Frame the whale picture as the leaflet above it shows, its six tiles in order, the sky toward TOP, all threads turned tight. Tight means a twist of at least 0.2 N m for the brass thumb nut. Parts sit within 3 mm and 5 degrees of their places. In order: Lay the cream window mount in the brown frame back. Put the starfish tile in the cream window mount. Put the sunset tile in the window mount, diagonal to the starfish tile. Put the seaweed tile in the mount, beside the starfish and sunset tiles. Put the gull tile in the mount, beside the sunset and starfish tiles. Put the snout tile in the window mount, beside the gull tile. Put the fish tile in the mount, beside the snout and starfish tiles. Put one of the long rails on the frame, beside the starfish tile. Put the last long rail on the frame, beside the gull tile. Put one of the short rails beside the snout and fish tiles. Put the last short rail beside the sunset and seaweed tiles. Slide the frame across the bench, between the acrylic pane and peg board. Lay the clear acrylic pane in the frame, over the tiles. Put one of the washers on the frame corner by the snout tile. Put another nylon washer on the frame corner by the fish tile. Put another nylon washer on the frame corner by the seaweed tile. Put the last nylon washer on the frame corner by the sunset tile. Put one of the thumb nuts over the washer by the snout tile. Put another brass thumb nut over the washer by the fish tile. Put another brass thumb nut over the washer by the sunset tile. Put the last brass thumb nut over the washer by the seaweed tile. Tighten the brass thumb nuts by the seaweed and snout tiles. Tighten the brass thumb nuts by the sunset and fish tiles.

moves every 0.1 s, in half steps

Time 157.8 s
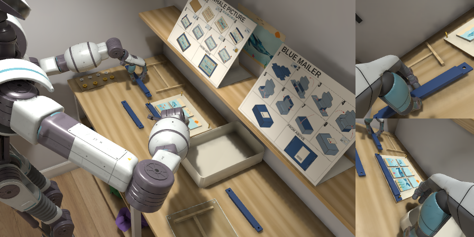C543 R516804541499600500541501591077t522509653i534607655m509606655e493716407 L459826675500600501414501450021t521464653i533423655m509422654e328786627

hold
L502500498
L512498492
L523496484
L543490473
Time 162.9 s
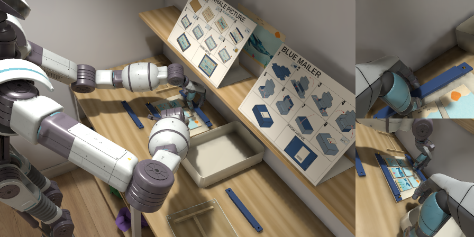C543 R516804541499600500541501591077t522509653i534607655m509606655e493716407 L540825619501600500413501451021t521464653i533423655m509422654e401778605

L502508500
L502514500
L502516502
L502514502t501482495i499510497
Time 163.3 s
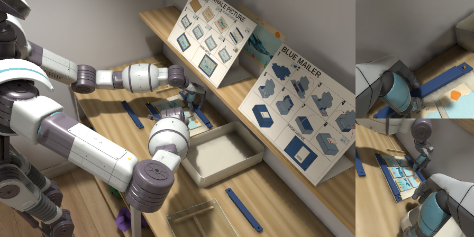C543 R516804541499600500541501591077t522509653i534607655m509606655e493716407 L540827620501600500413501451021t521464653i533423655m509422654e402778604

L502508500t501486496i499508498m500506498
Lt500495499i500502499m500502499
Lt501500500i500499500m500499500
Lt500501500
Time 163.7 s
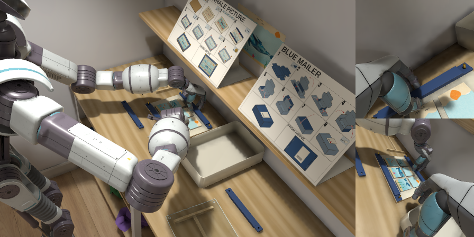C543 R516804541499600500541501591077t522509653i534607655m509606655e493716407 L540828620501600500413501451022t521465653i534422655m509422654e402778604

Li500499500m500499500
Lt500501500i500499500m500499500
L500502500t500503500i499497500m500497500
Lt500505500i500493500m500495500
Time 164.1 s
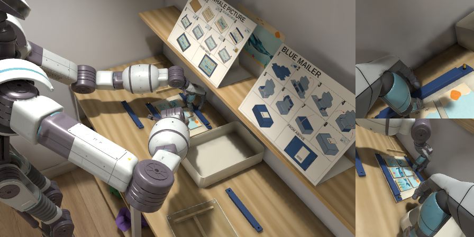C543 R516804541499600500541501591077t522509653i534607655m509606655e493716407 L540828620501600500413501451025t521466653i534421655m509420654e402778604

Lt500506500i500495500
hold
Lt501506500
L500494500
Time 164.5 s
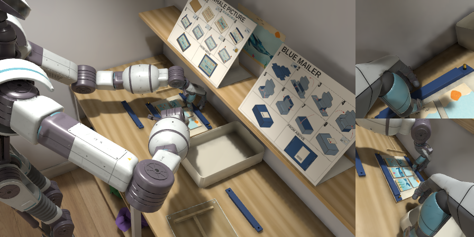C543 R516804541499600500541501591077t522509653i534607655m509606655e493716407 L541828620501600500413501451031t521467653i534416655m509416654e402778604

L500484500t501506501
L500468500
L502456500t500499500
L502454502t500496500
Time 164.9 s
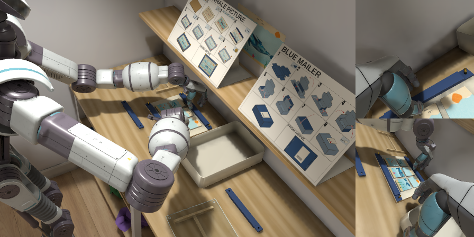C543 R516804541499600500541501591077t522509653i534607655m509606655e493716407 L541824620501600500413501451037t522473653i534416655m509416654e402777605

L500462502
L500476500
hold
hold
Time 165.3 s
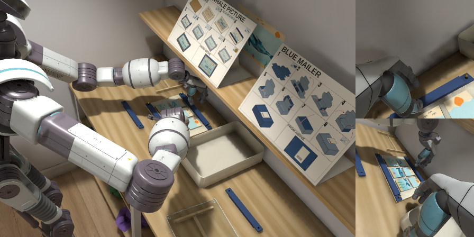C543 R516804541499600500541501591077t522509653i534607655m509606655e493716407 L541817620501600500413501451032t522469653i534416655m509416654e403776606

hold
L484502497t499501500i500498499m500498500
L462504495t499503500i500497499m500497500e463518514
L430508492m500497500e435534521
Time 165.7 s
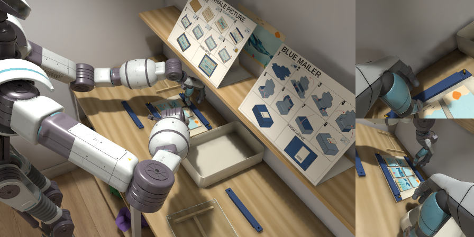C543 R516804541499600500541501591077t522509653i534607655m509606655e493716407 L536818619501600500413501451036t521470653i534414654m509414654e399778607

L405508488500498500500t500502500e413544521
L387512484
L379510483
L375510482500498502500
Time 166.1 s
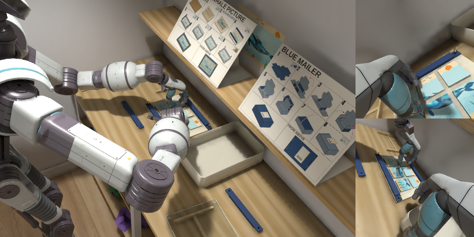C543 R516804541499600500541501591077t522509653i534607655m509606655e493716407 L515819617502600501413502450038t521471653i534413654m509413654e378788612

L375510482
L375508482e387524517
L375506482e387516517
L375510484e386510513
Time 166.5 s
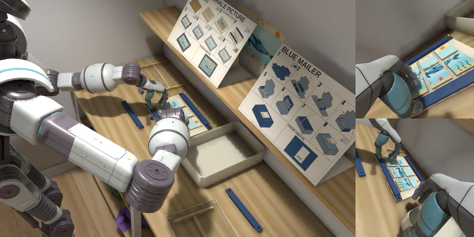C543 R516804541499600500541501591077t522509653i534607655m509606655e493716407 L485821612502600501414502450038t521471653i534413654m509413654e354794615

L379512485500498502500e385506508
L385518484e389500507
L397522484
L420516490
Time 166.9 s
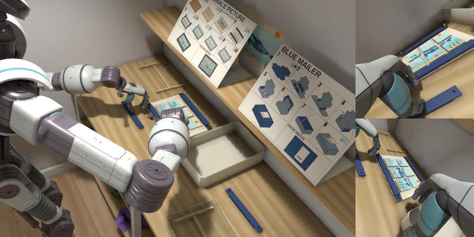C543 R516804541499600500541501591077t522509653i534607655m509606655e493716407 L462824609502600501414502449038t521471653i534413654m509413654e330794616

L448510493
L476506496
hold
hold
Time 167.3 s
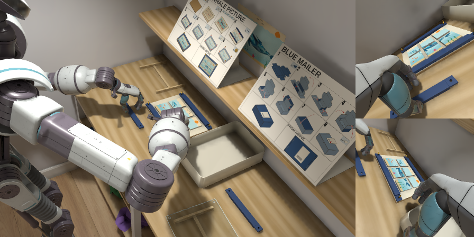C543 R516804541499600500541501591077t522509653i534607655m509606655e493716407 L457825609501600501414502449038t521471653i534413654m509413654e323793616

L500500500500500502500
hold
hold
L500512502
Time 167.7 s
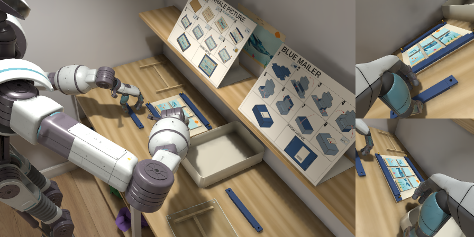C543 R516804541499600500541501591077t522509653i534607655m509606655e493716407 L457825609501600501414501449038t521471653i534413654m509413654e323793616

L500524502500502500500
L500532502
L500534502
L500530502
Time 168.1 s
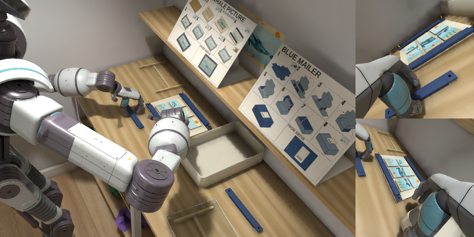C543 R516804541499600500541501591077t522509653i534607655m509606655e493716407 L457832609500600501414501450038t521471653i534413654m509413654e322794615

L498520500
L500508500
hold
L500502500t500498500m500502500
Lt500494500i500504500m500505500
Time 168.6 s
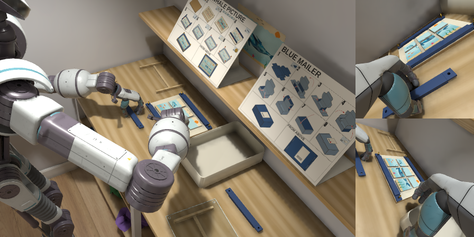C543 R516804541499600500541501591077t522509653i534607655m509606655e493716407 L457833609501600501414501450038t521471653i534413654m509413654e321794614

Lt500491500i500507500m500508500
Lt500488500i500510501m500510500
Lt500495500i500510501m500505500
Lt500500499i500504500m501500500
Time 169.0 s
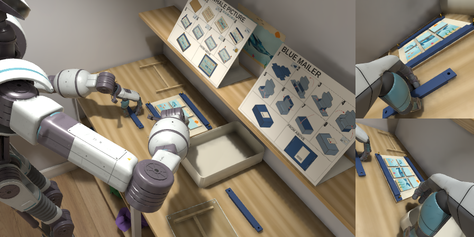C543 R516804541499600500541501591077t522509653i534607655m509606655e493716407 L457833609500600501414501450024t521465654i534420655m509421655e321794614

Lt500495499m500502499
Lt501488497i499503498m500505498
Lt502481495i499507497m499508497
Lt502480495m499509497
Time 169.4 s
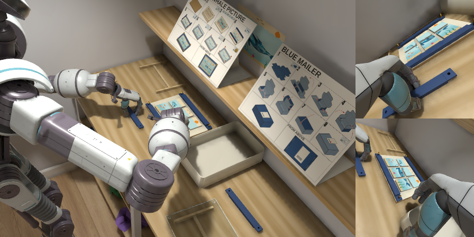C543 R516804541499600500541501591077t522509653i534607655m509606655e493716407 L457833609500600501414501449022t521464653i534422655m509422654e321794614

Lt502481495i499508498
hold
hold
hold
L502496500
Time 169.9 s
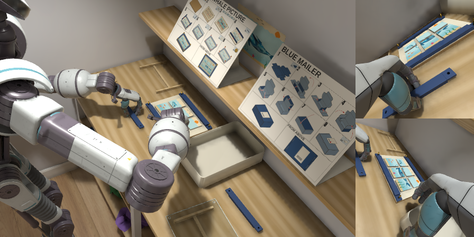C543 R516804541499600500541501591077t522509653i534607655m509606655e493716407 L457833609500600501414501450021t521463653i534421655m509422655e321794614

L502490500
L502476500
L500468500
L498470500
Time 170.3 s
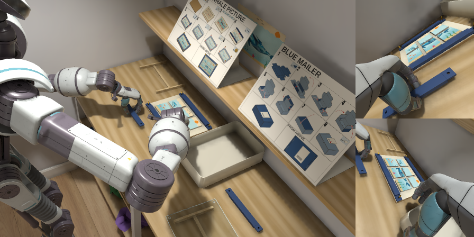C543 R516804541499600500541501591077t522509653i534607655m509606655e493716407 L457830609501600501414501450021t521463653i534421655m509422655e322794615

L498478500
L500488500
hold
L500500500
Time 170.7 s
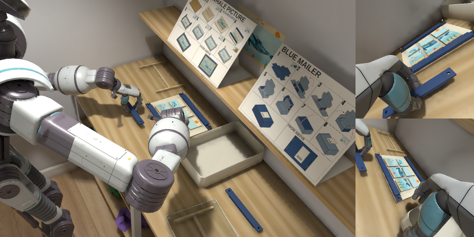C543 R516804541499600500541501591077t522509653i534607655m509606655e493716407 L457826609501600501414501450021t521463653i534421655m509422655e322793616

hold
L502498502
L511494508
L524486514
L543476524500502500500e543492520
